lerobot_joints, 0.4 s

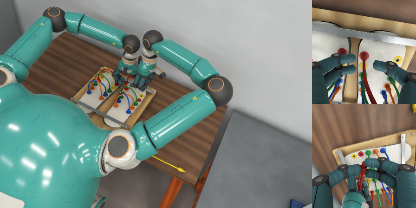R joints 147 69 -97 113 -63 82 81, 455 -127 929, 0 2 -100, -98 19 0, 6, tips 0 -14 130, 12 9 130, -12 9 131. L joints 131 38 -86 90 -77 83 -6, 499 -27 836, 1 1 -100, 9 -100 -1, 30, tips 0 25 130, 12 -23 131, -12 -22 131. Torso joints 327. Base. Camera -280 -398 1752, 62 17 -76, 43 -89 15
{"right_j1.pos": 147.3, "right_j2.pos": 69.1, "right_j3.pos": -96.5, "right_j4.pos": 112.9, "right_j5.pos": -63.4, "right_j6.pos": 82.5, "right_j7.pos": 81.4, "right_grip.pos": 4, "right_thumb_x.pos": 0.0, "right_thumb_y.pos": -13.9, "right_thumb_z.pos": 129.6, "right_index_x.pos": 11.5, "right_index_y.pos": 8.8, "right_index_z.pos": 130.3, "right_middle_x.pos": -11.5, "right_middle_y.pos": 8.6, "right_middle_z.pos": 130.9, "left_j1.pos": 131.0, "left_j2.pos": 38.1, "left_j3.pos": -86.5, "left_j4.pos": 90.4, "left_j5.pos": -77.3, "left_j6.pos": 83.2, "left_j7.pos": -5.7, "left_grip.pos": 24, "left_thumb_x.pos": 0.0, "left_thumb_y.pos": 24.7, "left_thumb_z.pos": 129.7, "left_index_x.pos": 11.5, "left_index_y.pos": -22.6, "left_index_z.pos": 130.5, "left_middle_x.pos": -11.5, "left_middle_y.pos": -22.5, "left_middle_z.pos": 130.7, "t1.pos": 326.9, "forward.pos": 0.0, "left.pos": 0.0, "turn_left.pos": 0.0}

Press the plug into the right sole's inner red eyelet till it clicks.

{"right_j1.pos": 142.3, "right_j2.pos": 67.2, "right_j3.pos": -94.4, "right_j4.pos": 104.4, "right_j5.pos": -66.1, "right_j6.pos": 85.5, "right_j7.pos": 55.5, "right_grip.pos": 0, "right_thumb_x.pos": 0.0, "right_thumb_y.pos": -8.2, "right_thumb_z.pos": 126.4, "right_index_x.pos": 11.5, "right_index_y.pos": 3.7, "right_index_z.pos": 128.4, "right_middle_x.pos": -11.5, "right_middle_y.pos": 3.0, "right_middle_z.pos": 127.5, "left_j1.pos": 133.6, "left_j2.pos": 37.1, "left_j3.pos": -84.5, "left_j4.pos": 80.6, "left_j5.pos": -74.6, "left_j6.pos": 88.4, "left_j7.pos": -13.5, "left_grip.pos": 25, "left_thumb_x.pos": 0.0, "left_thumb_y.pos": 24.8, "left_thumb_z.pos": 129.3, "left_index_x.pos": 11.5, "left_index_y.pos": -23.9, "left_index_z.pos": 130.5, "left_middle_x.pos": -11.5, "left_middle_y.pos": -23.5, "left_middle_z.pos": 130.7, "t1.pos": 327.0, "forward.pos": -0.1, "left.pos": -0.2, "turn_left.pos": 0.0}
